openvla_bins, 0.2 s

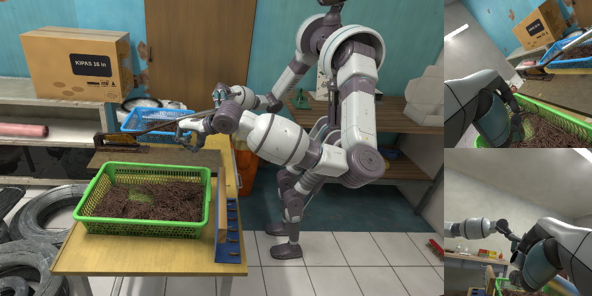R 6 -164 1298, 8 87 -48, -24 -45 -86, 25, tips 21 35 153, 30 80 154, 6 81 154. L -135 2 1034, -33 76 57, 81 54 -25, 0, tips 24 -46 133, 28 -70 135, 9 -55 82. Base. Camera 816, 8 -85 -53

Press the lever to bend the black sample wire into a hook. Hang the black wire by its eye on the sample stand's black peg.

131 145 138 128 124 135 21 128 128 128 128 128 128 128 128 128 155 140 109 122 136 149 1 128 128 128 128 128 128 128 128 128 128 128 128
